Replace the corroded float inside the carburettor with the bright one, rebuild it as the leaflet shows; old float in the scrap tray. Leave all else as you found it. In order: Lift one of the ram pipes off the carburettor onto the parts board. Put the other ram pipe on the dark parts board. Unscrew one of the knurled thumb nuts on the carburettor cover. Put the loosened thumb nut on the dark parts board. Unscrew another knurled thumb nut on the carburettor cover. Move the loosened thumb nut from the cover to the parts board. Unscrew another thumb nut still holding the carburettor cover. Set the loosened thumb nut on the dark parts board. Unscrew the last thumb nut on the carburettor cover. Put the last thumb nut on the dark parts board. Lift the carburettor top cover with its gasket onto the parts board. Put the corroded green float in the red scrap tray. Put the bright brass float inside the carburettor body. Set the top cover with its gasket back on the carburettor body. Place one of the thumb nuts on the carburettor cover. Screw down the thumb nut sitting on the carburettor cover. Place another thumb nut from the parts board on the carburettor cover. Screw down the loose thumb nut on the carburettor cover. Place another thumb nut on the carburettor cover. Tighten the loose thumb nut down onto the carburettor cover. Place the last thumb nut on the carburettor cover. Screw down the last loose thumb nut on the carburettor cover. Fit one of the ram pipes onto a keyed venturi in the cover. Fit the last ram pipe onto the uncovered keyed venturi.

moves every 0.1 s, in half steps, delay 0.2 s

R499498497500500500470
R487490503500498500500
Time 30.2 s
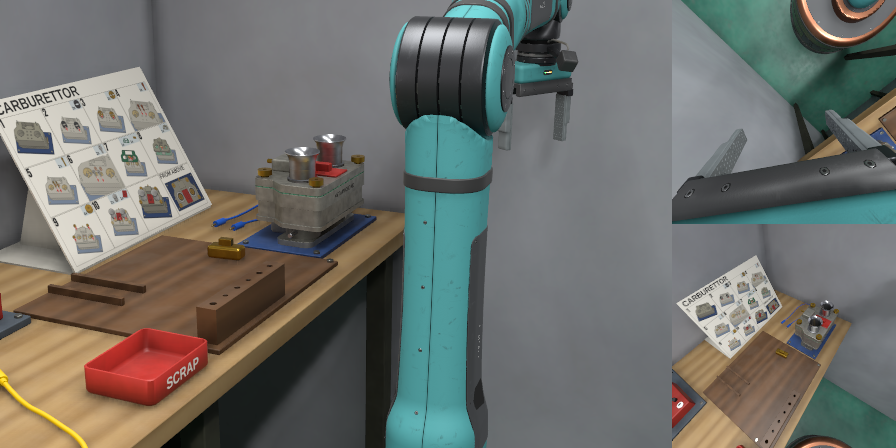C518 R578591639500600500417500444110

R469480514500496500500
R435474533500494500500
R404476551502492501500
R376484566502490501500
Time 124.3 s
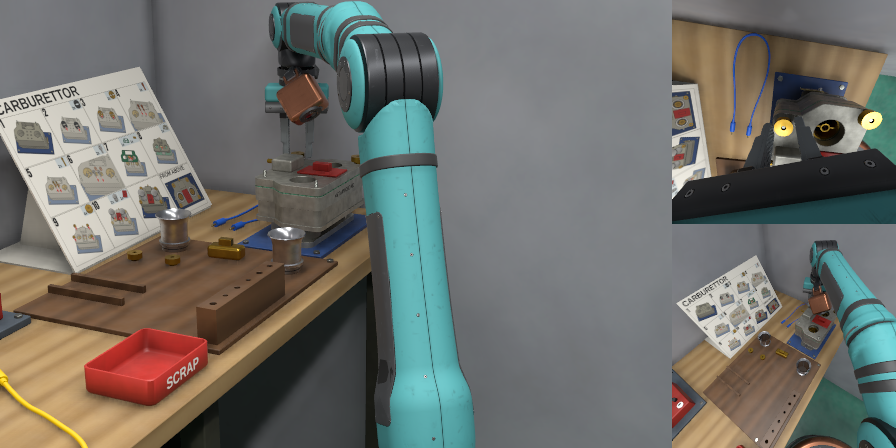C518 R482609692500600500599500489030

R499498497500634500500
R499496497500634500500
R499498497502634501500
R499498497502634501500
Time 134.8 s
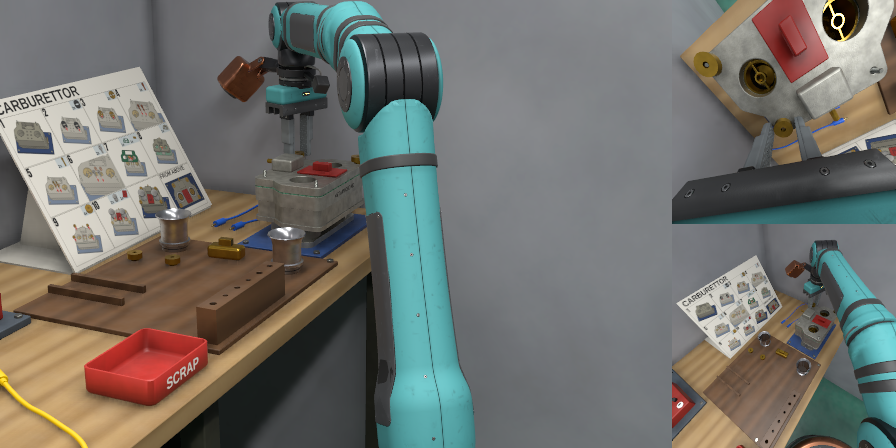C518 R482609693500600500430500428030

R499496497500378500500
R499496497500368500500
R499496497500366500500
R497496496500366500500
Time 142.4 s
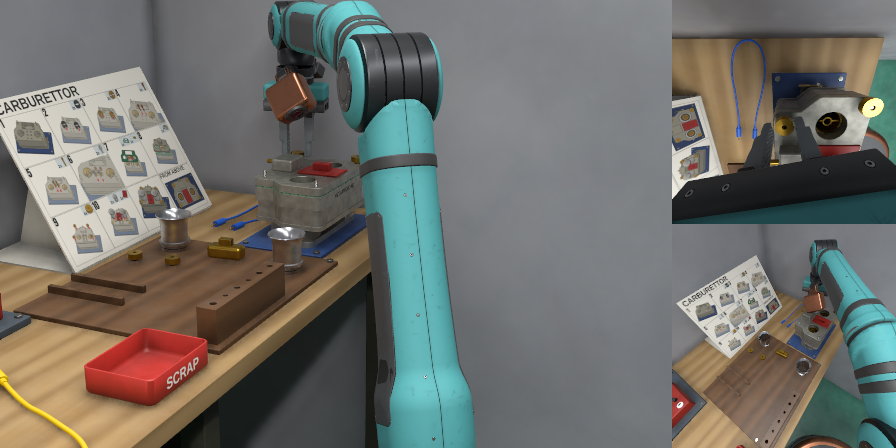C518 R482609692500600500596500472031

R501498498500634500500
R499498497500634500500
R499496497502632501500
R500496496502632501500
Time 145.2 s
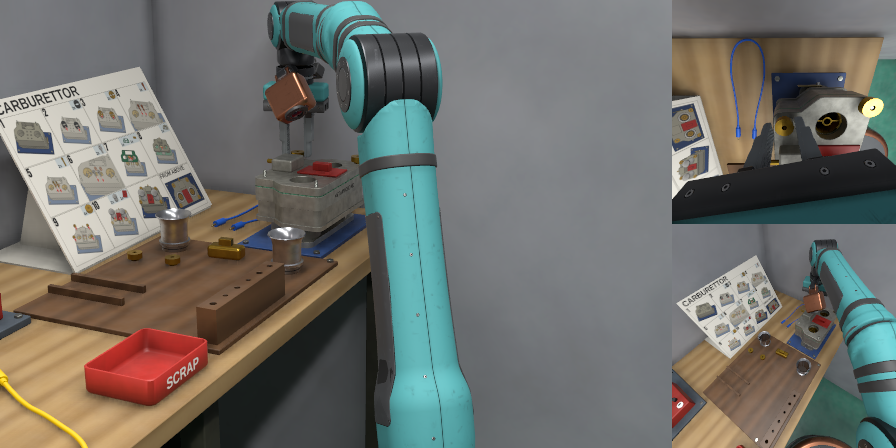C518 R482609692500600500596500473030

R499498497502634501500
R499498497502634501500
R499496497502634501500
R499496497502632501500
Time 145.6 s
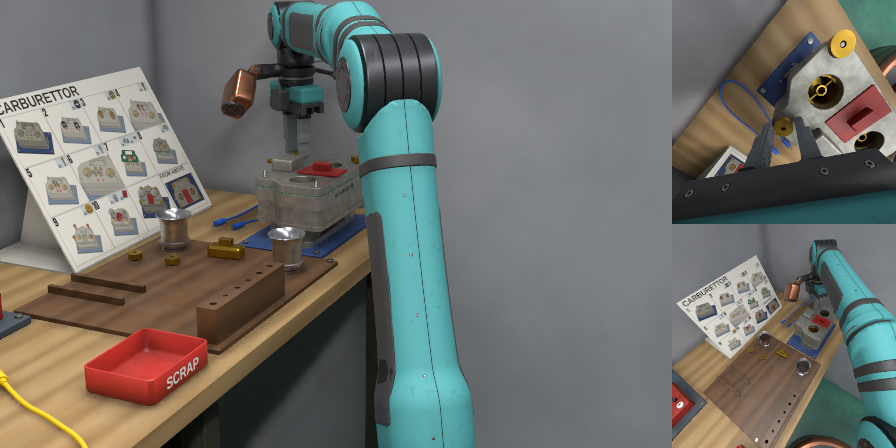C518 R482609693500600500549500413030

R499496497502632501500
R500496496502632501500
R500496496500626500500
R499498497500590500500
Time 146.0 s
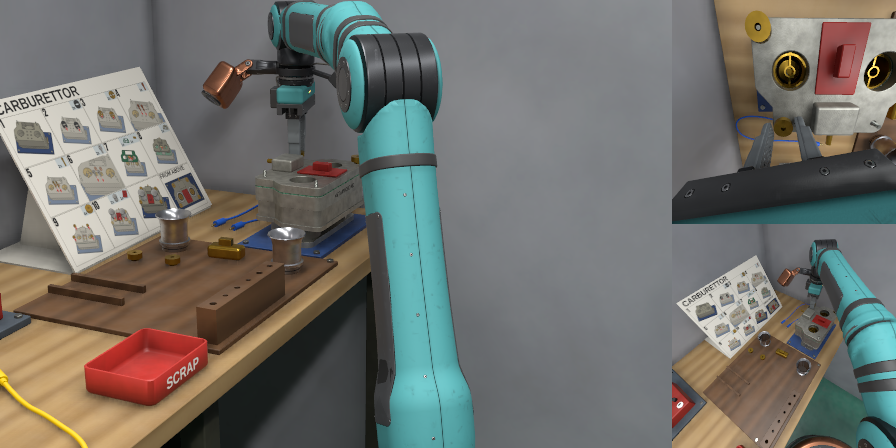C518 R482609693500600500473500404030

hold
hold
hold
hold
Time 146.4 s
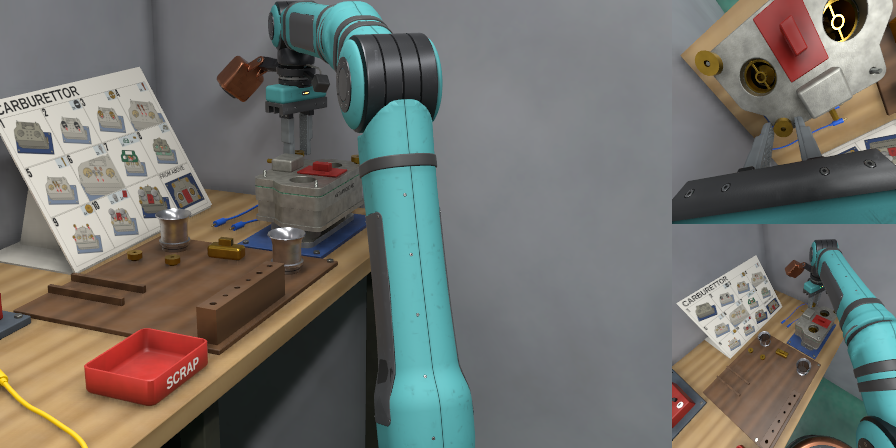C518 R482609693500600499430500428030

R501496498500456500470
R501496498500414500500
R502496496500378500500
R500496496500368500500
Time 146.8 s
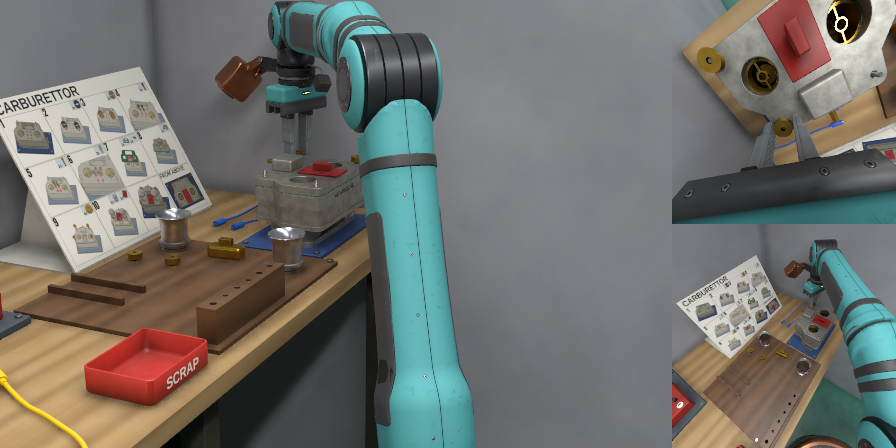C518 R482609693500600500439500421023

R500496496500366500500
R500496496500366500500
R498496495500368500500
R498496495500368500500
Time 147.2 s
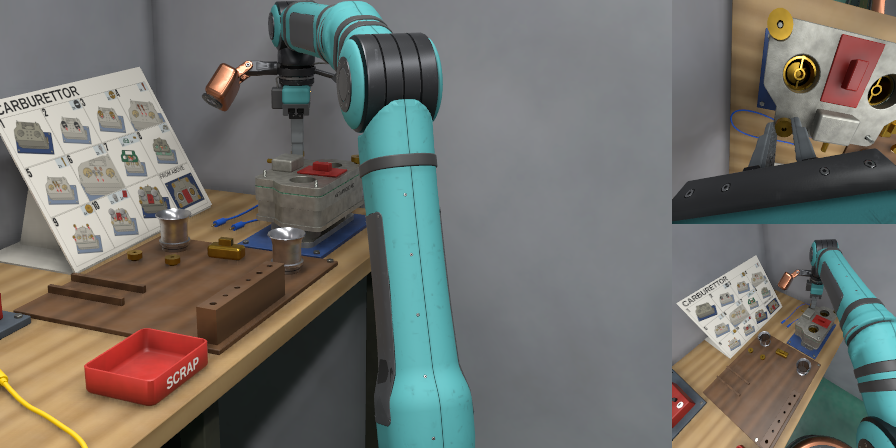C518 R482609693500600500511500401022

R498496495500368500500
R500496496500366500500
R500496496500366500500
R500496496500374500500
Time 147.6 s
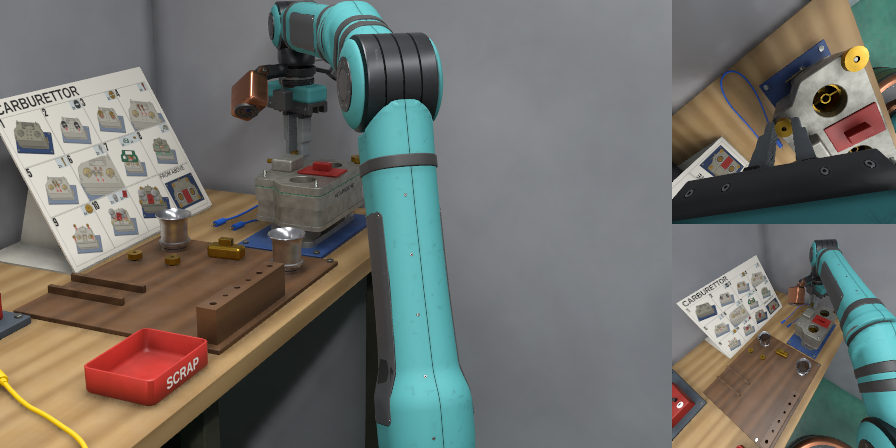C518 R482609693500600500578500437022

R500496496500410500500
R498496495500460500510
R498496495500528500508
R499496497500584500500
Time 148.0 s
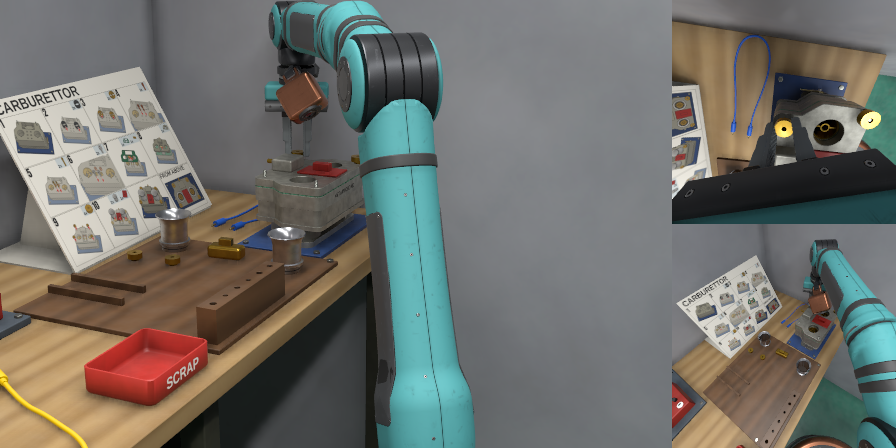C518 R482609693500600500600500498024

R501498498500620500500
R501498498500624500500
R499498497500590500500
R499496497500542500470
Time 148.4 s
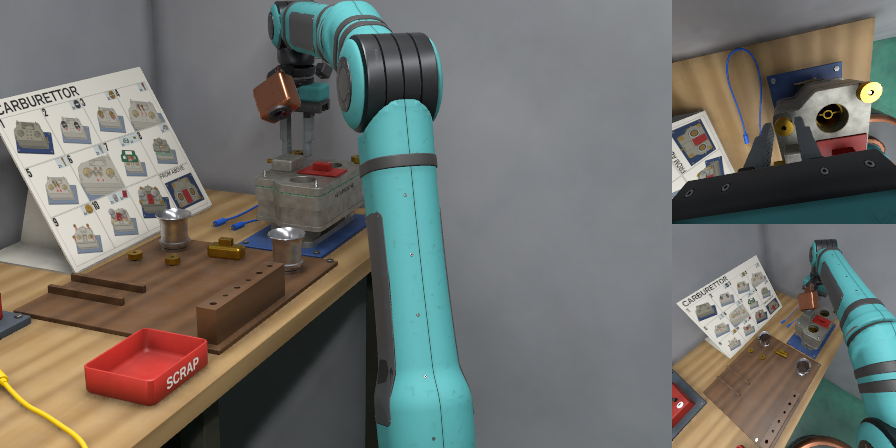C518 R482608693500600500589500455030

R499498497500476500500
R499498497500426500500
R499496497500394500500
R499496497500390500500
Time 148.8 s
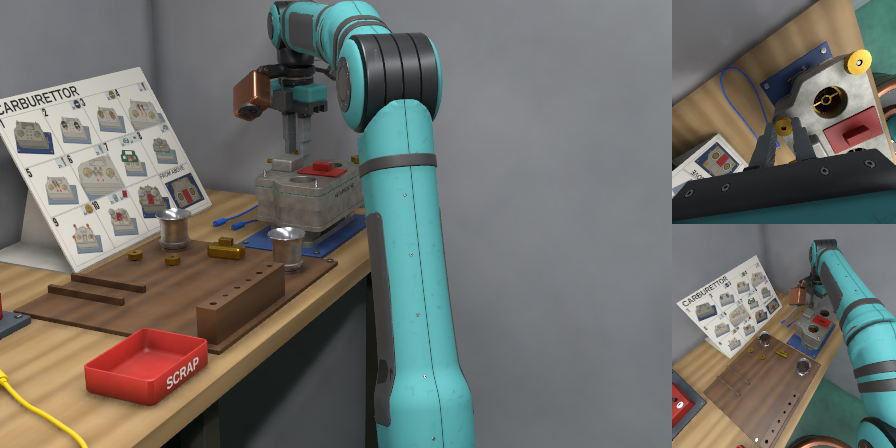C518 R482608693500600500579500438022

R499494497500420500500
R499492497500458500500
R499492497
hold
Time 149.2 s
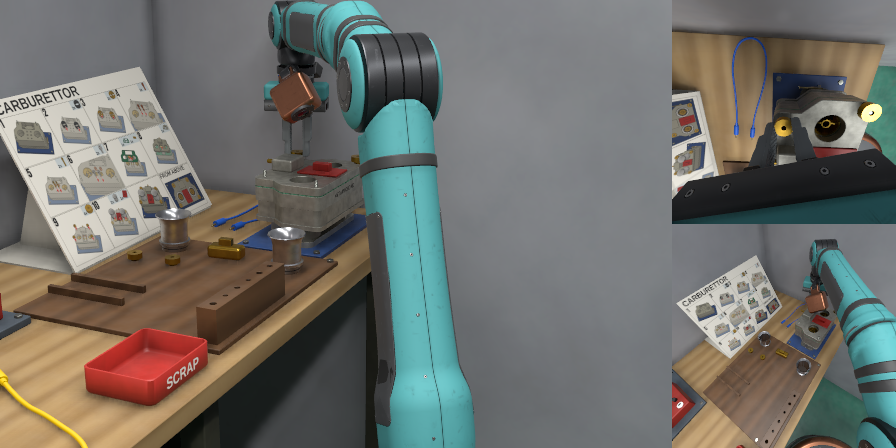C518 R482608693500600500599500490022

hold
hold
R495474491500504500500
R487452480500508500500
R463442448500520500500
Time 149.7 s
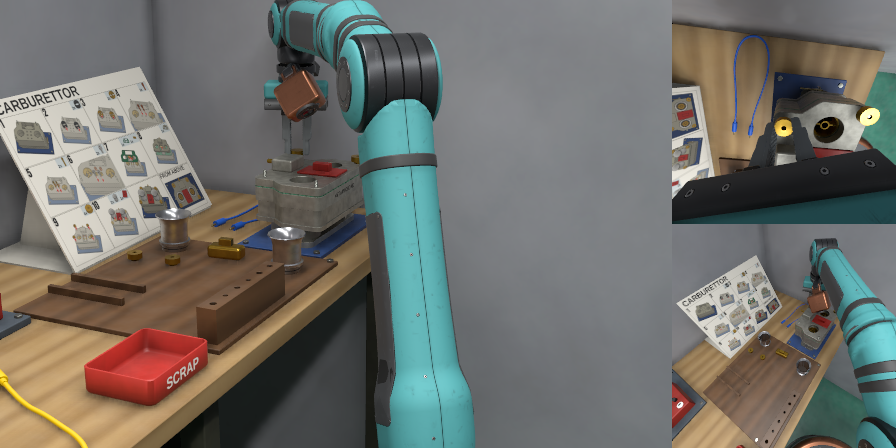C518 R482608693500600500600500493022

R437450415500530500500
R414470389500538500500
R405484375500540500500
R403492372499542502500
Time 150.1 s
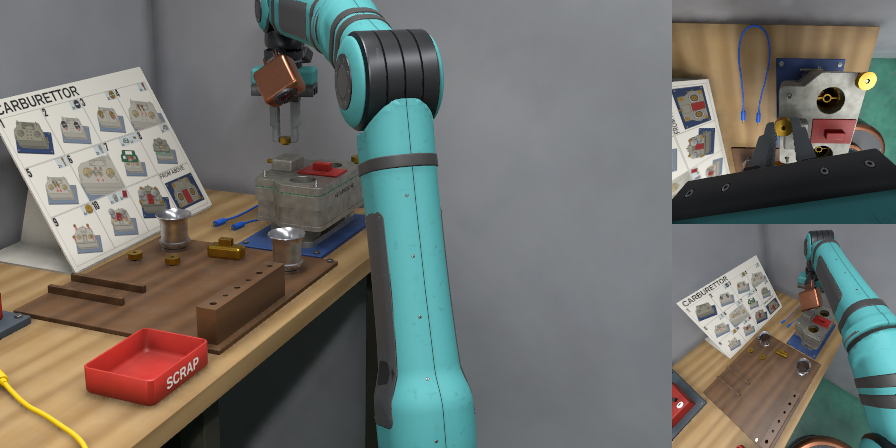C518 R475600684501600500598499480022

R401496371499542502500
R401496371499542502500
R402498369499542502500
R402498369499542502500
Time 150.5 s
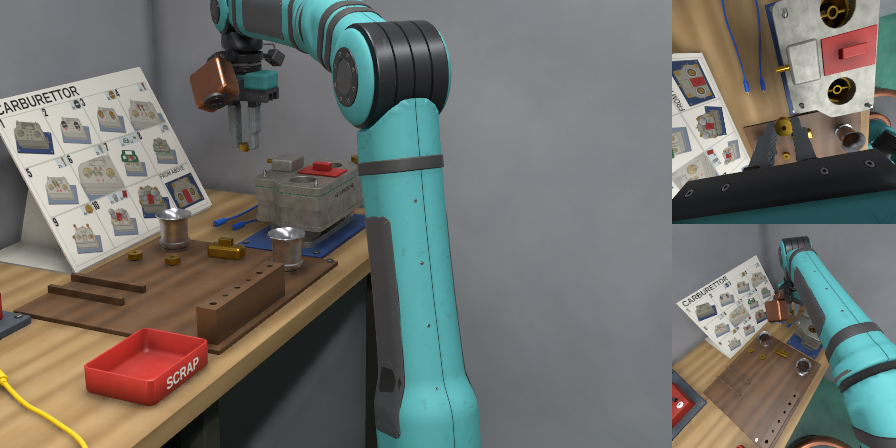C518 R459599663501600500590499457022

R402500369499542502500
R401502371499542502500
R404510373499542502500
R412536381499542502500
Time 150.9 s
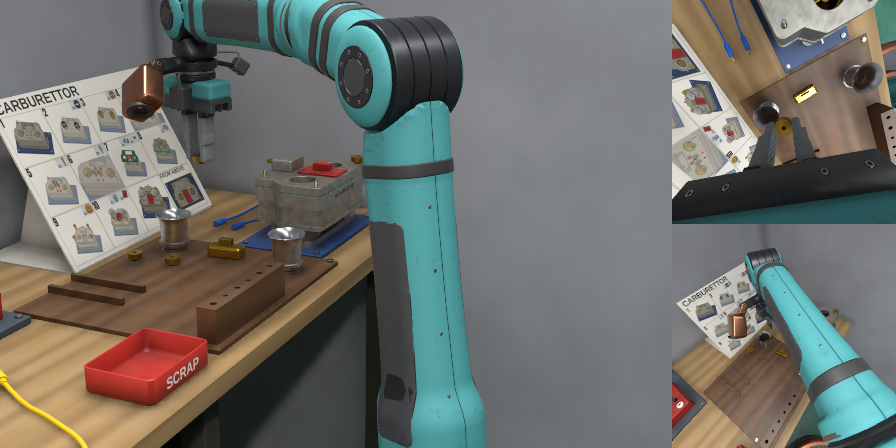C518 R442599641501600500577500436022

R421568394499542502500
R436606417499542502500
R454628439499542502500
R474632463499540502500
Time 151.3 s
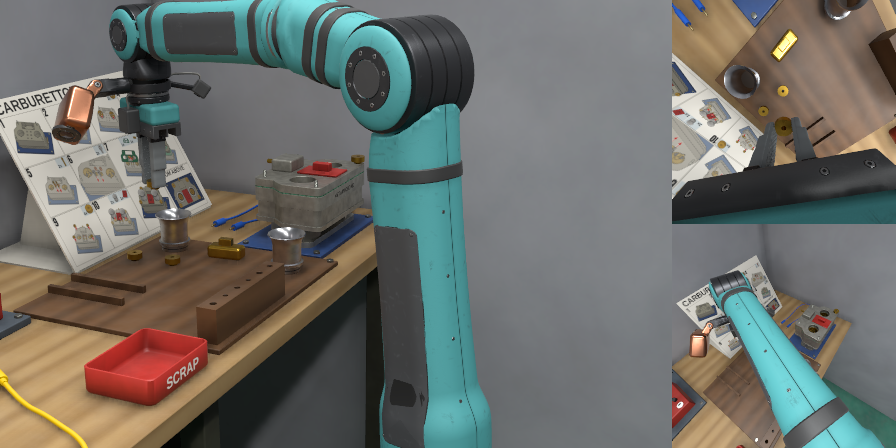C518 R427606622501600500558500419022

R486624480499534502500
R494600490499524502500
R500576496502516501500
R501546498
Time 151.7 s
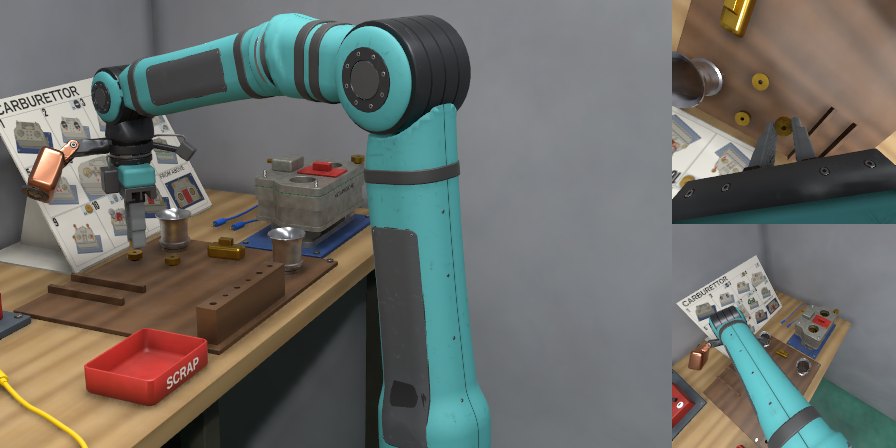C518 R422628615500600500539500408022

R503524499
hold
R503502499500500500516
hold
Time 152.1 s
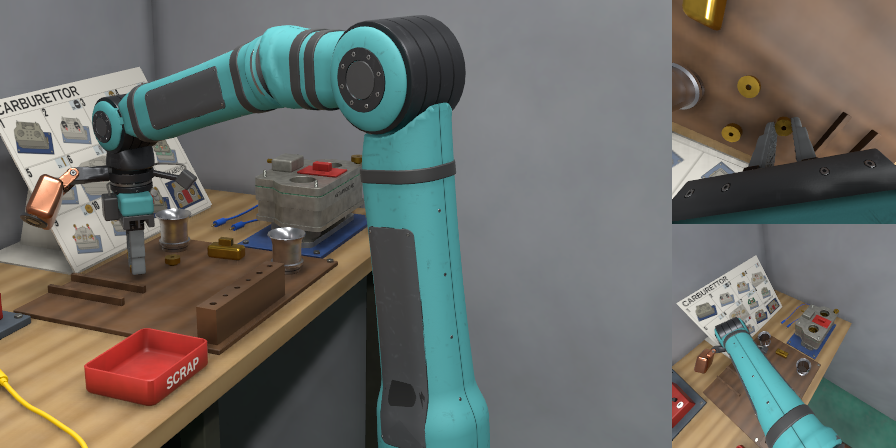C518 R422636615500600500534500406022

hold
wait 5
R504498502
hold
hold
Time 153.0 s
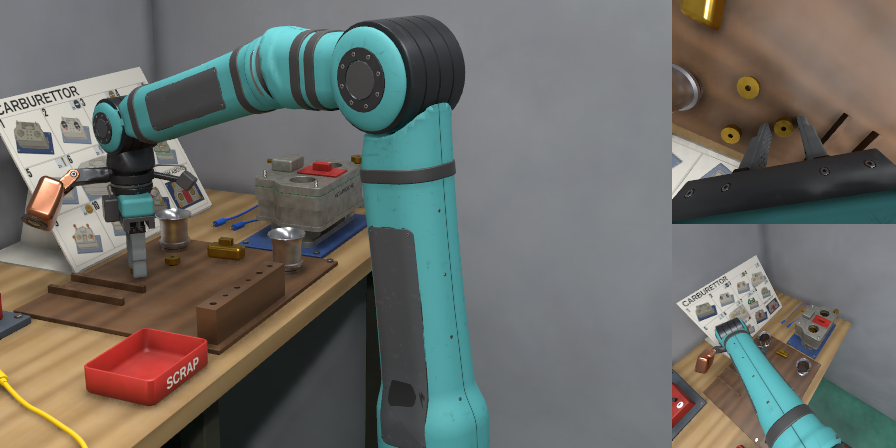C518 R422637615500600500534500406038

hold
hold
R503472499500502500500
R503442499500506500500
R505402503500516500500
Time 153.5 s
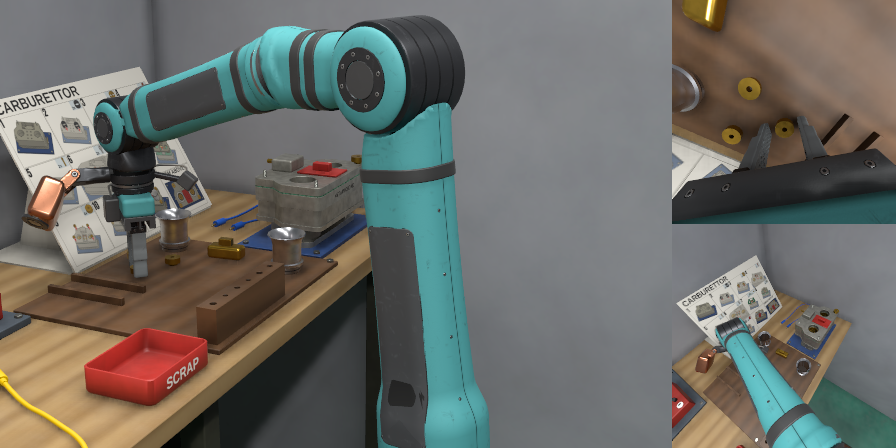C518 R423637615500600500534500406038

R510374507499526502500
R522356515499534502500
R536352527500536500500
R560366545500538500500
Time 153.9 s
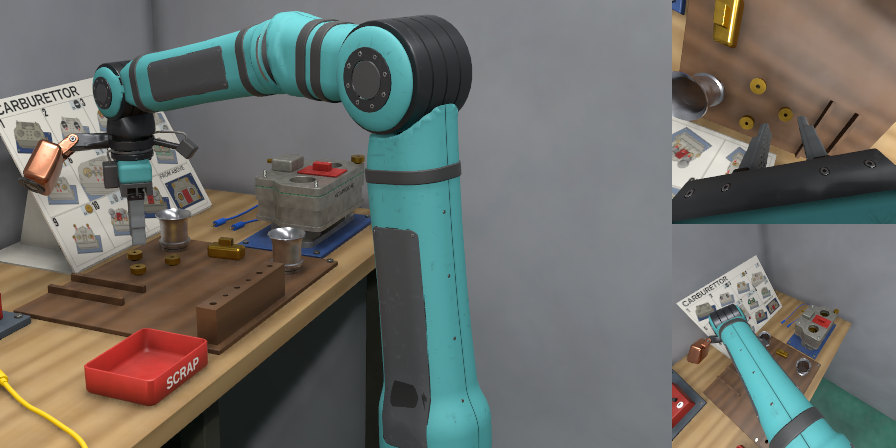C518 R423621616500600500524500403038

R582388565500538500500
R602426582500538500500
R617458593501536498500
R622484600501536498500
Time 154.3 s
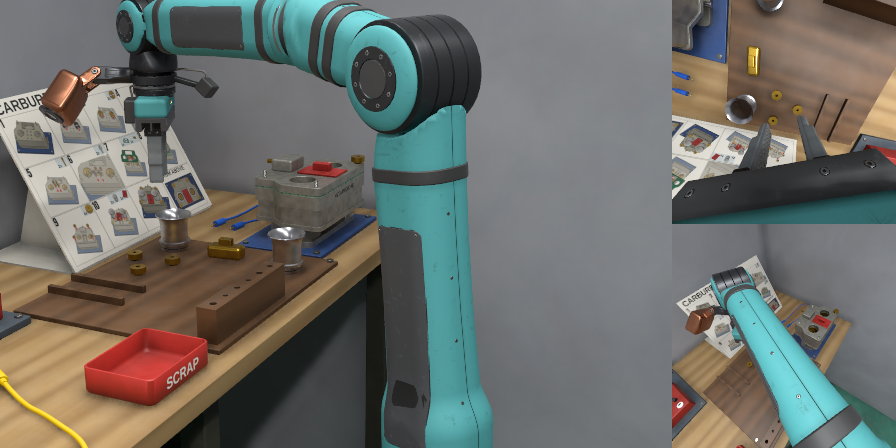C518 R433599624499600500502500400038

R628494603501536498500
R628500603501538498500
R628500603501538498500
R628500603501538498500
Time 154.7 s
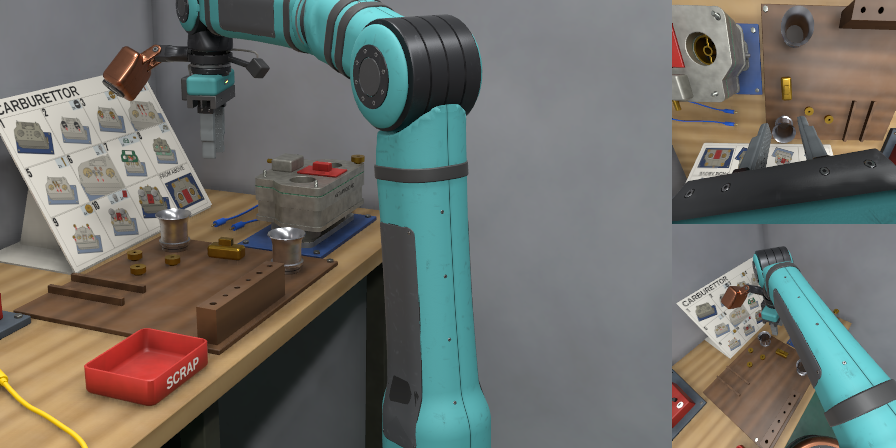C518 R453595641500600500481499402038

R628500603501538498500
R628502603501538498500
R628500603503536499500
R628502603501536498500
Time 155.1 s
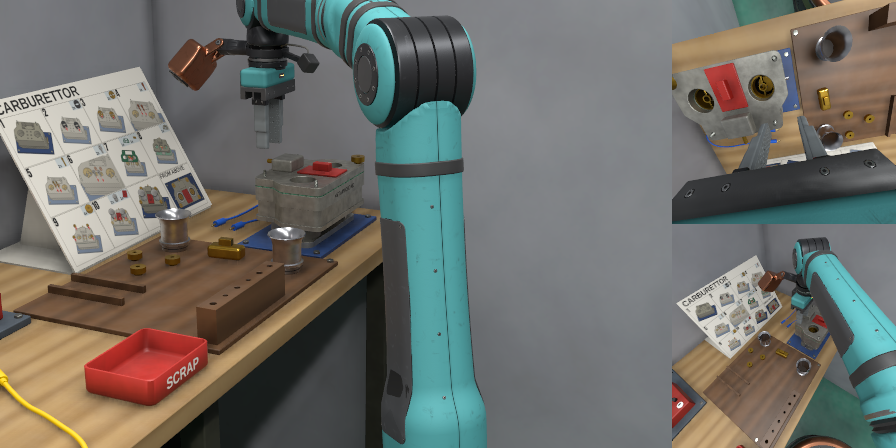C518 R474595659500600499459499409038

R627504600501536498500
R621516598501536498500
R612528589501534498500
R584544566501528498500
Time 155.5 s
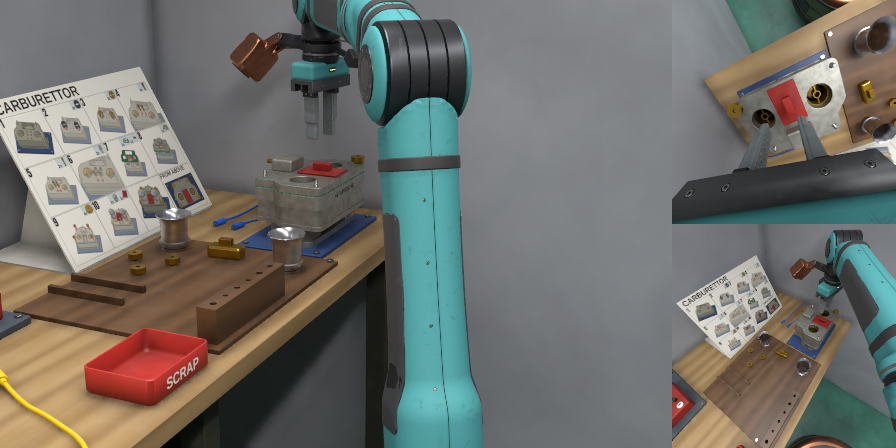C518 R496596676499600499441499419038

R553556542501520498500
R522558518
R506554505503506499500
R501534498
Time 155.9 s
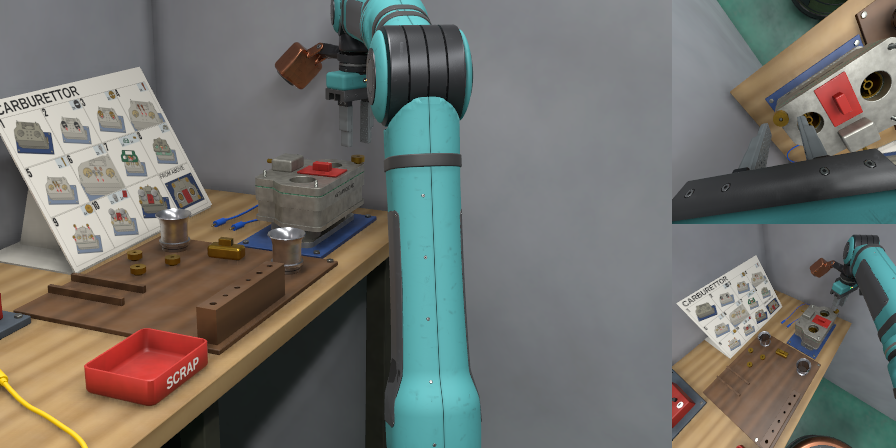C518 R509603687500600499429499430038

hold
R499502497
hold
hold
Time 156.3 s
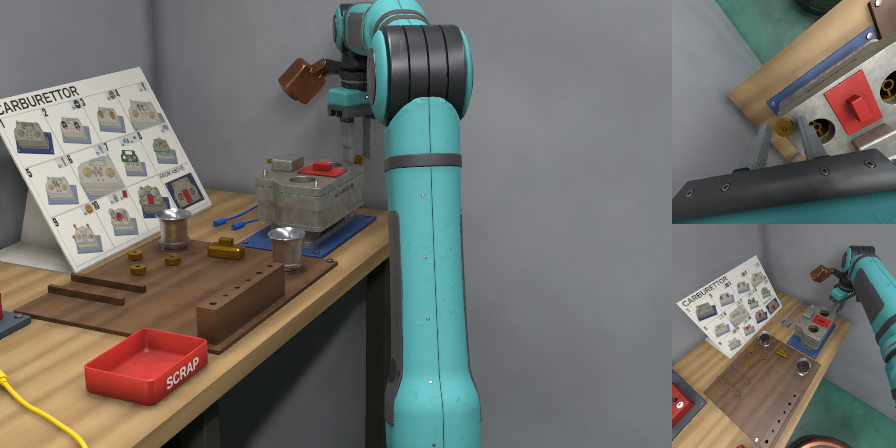C518 R510609687500600500428500431038

hold
hold
R497496496
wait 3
R500498496500500500462
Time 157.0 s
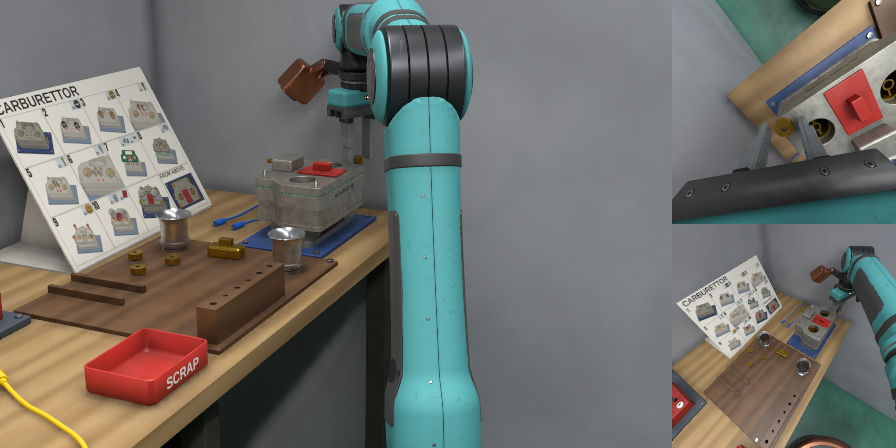C518 R509609688500600500428500431038

hold
hold
hold
hold
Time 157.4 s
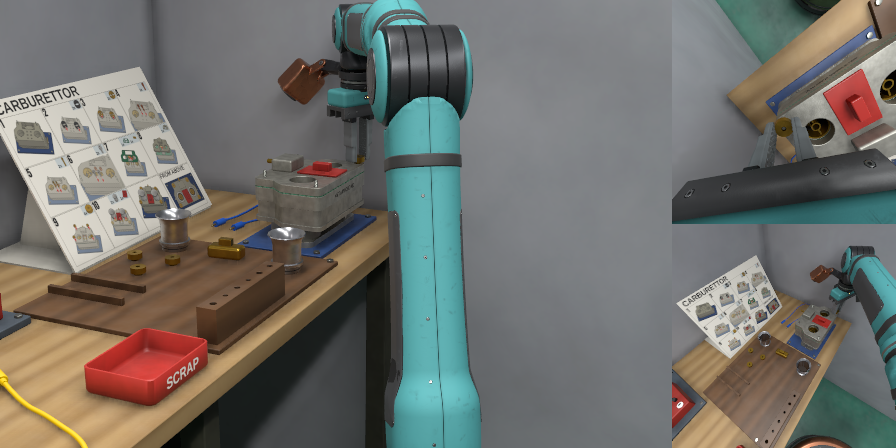C518 R509609688500600500428500431022

hold
R499498497500454500500
R499496497500410500500
R499496497500374500500
R499496497500366500500
R499496497500364500500
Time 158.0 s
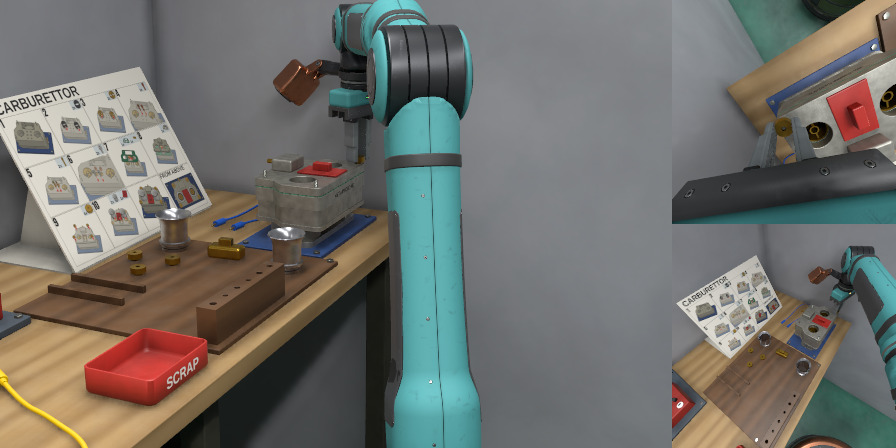C518 R509609688500600500443500418022

R499496497501362498500
R499496497501362498500
R499496497501364498500
R499496497501392498500
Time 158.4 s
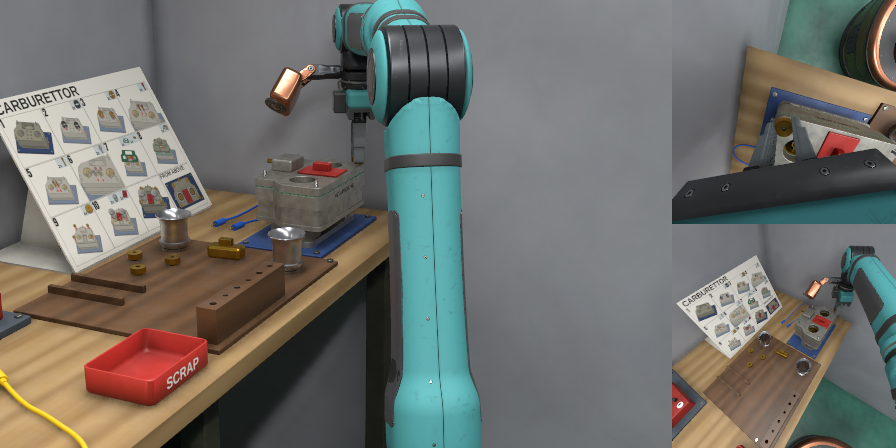C518 R509609688500600500519500402022

R499496497501436498510
R499496497501502498508
R499498497500564500500
R499498497500608500500
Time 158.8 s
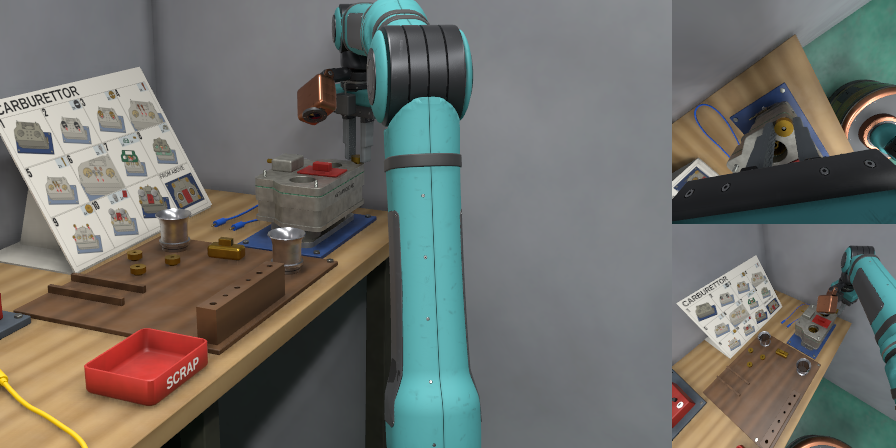C518 R509609688500600500576500435032

R499498497500628500500
R500496496500632500500
R500496496500632500500
R499496497502634501500
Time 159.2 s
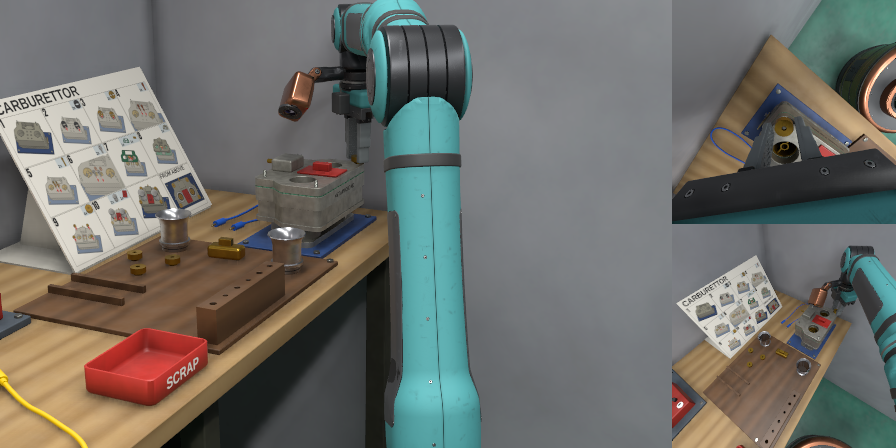C518 R509609688500600500537500407030

R499498497502634501500
R499498497503606499500
R499498497500562500470
R499496497500498500500
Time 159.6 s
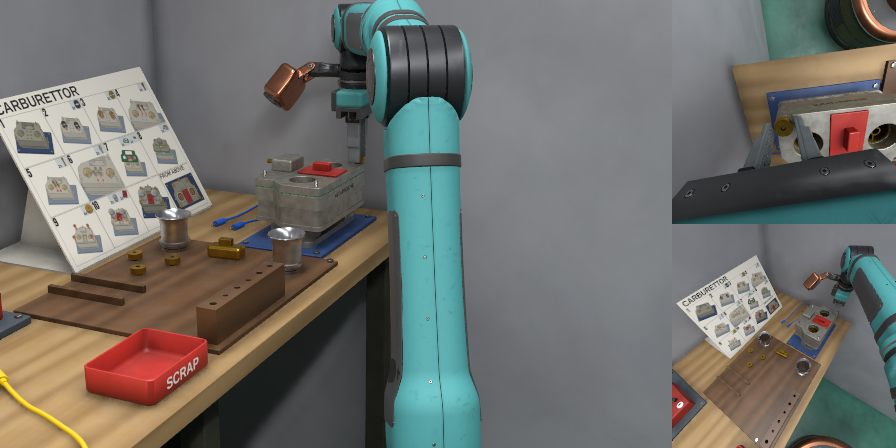C518 R509609687500600500460500408030

R500496496500436500500
R499496497502392501500
R499496497500370500500
R499496497500366500500
